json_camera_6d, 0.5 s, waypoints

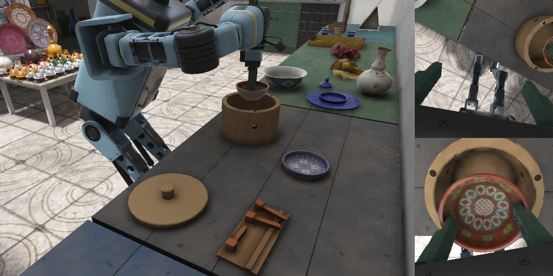R 152 -182 1021, 1 88 47, -23 46 -86, 75. L 173 -492 1130, 1 88 48, -23 46 -85, 110. Base. Camera 514, -1 -88 -48
{"right": {"position": [0.152, -0.182, 1.021], "rotation": [0.974, 0.103, -0.203, -0.228, 0.462, -0.857], "gripper": 0.075}, "left": {"position": [0.173, -0.492, 1.130], "rotation": [0.972, 0.103, -0.211, -0.235, 0.464, -0.854], "gripper": 0.110}, "base": [0.000, 0.000, 0.000]}

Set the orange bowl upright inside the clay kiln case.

{"right": {"position": [0.151, -0.130, 1.048], "rotation": [0.972, 0.102, -0.213, -0.235, 0.467, -0.852], "gripper": 0.078}, "left": {"position": [0.173, -0.492, 1.130], "rotation": [0.972, 0.101, -0.212, -0.235, 0.468, -0.852], "gripper": 0.110}, "base": [0.000, 0.000, 0.000]}
